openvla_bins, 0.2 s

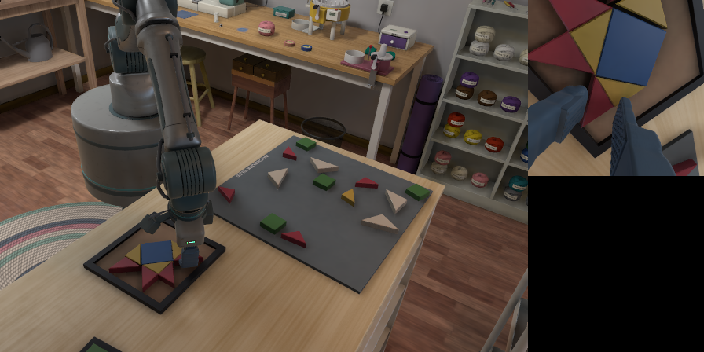R -156 137 909, -15 58 80, -20 -81 55, 30. Base. Camera 676, 6 -82 -57

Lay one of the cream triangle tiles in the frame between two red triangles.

131 117 125 128 128 128 120 128 128 128
